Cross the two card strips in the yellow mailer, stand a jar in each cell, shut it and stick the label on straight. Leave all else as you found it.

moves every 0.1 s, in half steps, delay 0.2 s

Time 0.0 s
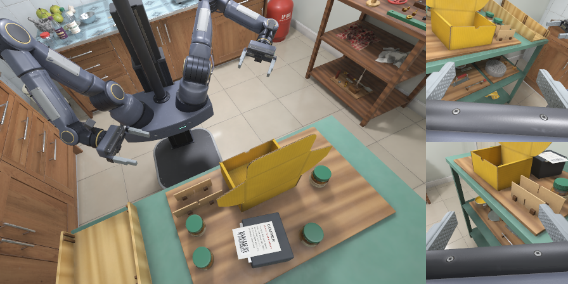C555 R421644349595527484486493401110e339567398 L522638431463519409408480533110e480603522

hold
R500496500 L500496500
R500486500e500486500 L500486500e500488500
R497474500e500472497 L498472501e500472500
R497462500e500460497 L498462501e500460500
R500452500e501456504 L497452500e499456498
R500446500e498454511 L499446498e498452497
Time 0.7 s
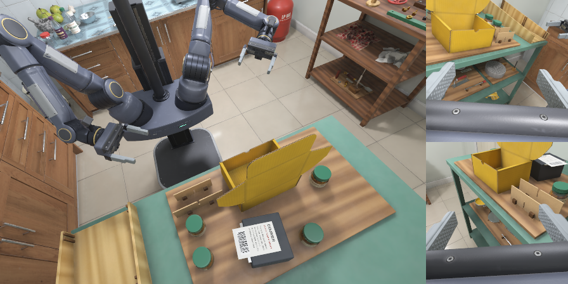C555 R420640349595527484486493401110e339564399 L522634431463519409408480533110e479600522

R498452501e499458506 L500452500e499456498
R497456500e500458503 L500454500e500458500
R499460498e500458497 L498458501e500460500
R500460500e500460497 L497462500e500460500
R500460500e500460500 L499460498e500460500
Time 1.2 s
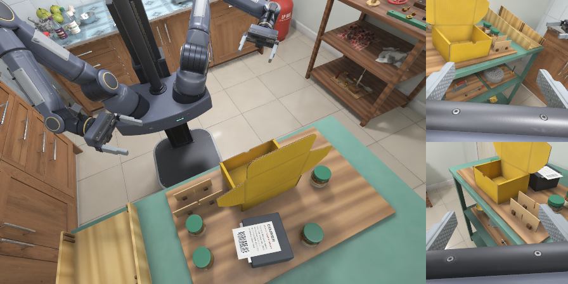C555 R421627349595527484486493401110e339552400 L522621431463519409408480533110e479588522

R498458501e500460500 L500458500e500458500
R497458500e500458500 L498458501e500458500
R498456501e500456500 L497456500e500458500
R500458500e500458497 L499458498e500458500
R500460500e500460497 L500458500e500458500
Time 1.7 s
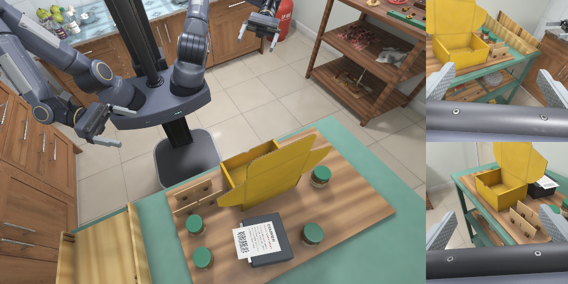C555 R421616349595527484486493401110e339541400 L522610431463519409408480533110e479577522

R499460498e500458497 L500458500e500458500
R497468500e500462490 L498468501e502464503
R498478501e501470487 L497478500e504474502
R500490500
L500498500
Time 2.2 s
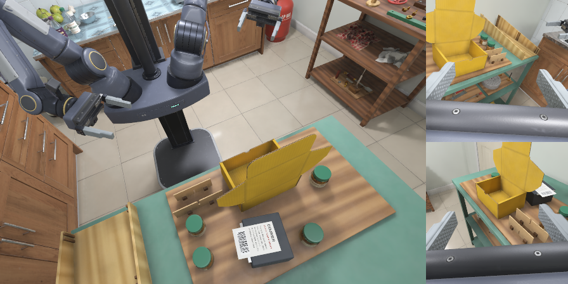C555 R421606349595527484486493401110e339530399 L522600431463519409408480533110e479566522

hold
hold
hold
B501501500
B506507503
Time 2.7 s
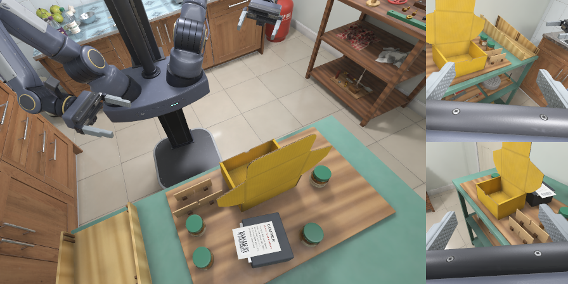C555 R421605349595527484486493401110e339528398 L522599431463519409408480533110e480564522

B514517507
B524529511
B531537514
B535542517
B536545518
